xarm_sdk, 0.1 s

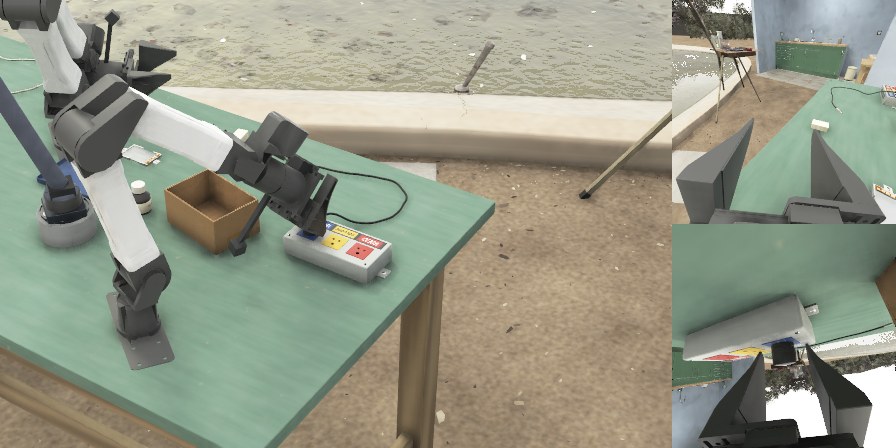R 382 -208 53, 68 26 -68, -36 93 -1, 54. L 276 334 119, 92 -37 -13, -39 -91 -16, 75. Camera -126 -1684 1166, 29 76 -58, 93 -36 0
right.set_servo_cartesian([382.4, -207.6, 53.0, -179.3, 47.1, -158.1])
right.set_gripper_position(617)
left.set_servo_cartesian([275.5, 334.3, 118.8, -127.9, -78.1, -74.7])
left.set_gripper_position(850)

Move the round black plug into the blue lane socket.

right.set_servo_cartesian([379.3, -208.4, 53.9, -179.4, 46.7, -158.2])
left.set_servo_cartesian([275.5, 334.3, 118.7, -128.0, -78.1, -74.6])
